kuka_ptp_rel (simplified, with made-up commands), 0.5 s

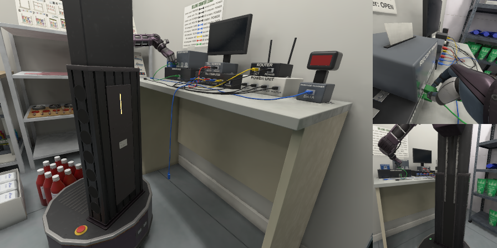R joints 31 31 118 88 -79 -66 102, -103 -594 970, -30 -45 -84, -83 56 0, 2, tips 13 29 104, 13 50 105, 6 37 53, -8 36 47, -18 35 43. Torso joints 814. Base. Camera -684 530 939, 36 -88 -31, -92 -40 6

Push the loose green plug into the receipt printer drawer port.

PTP_REL {A1 -0.22, A2 0.36, A3 0.07, A4 -0.53, A5 -0.07, A6 -0.04, A7 0.13}
GRIP(0.0)
SET_thumb({thumb_x -2.5, thumb_y -13.7, thumb_z 5.6})
SET_index({index_x -2.9, index_y 15.1, index_z 7.8})
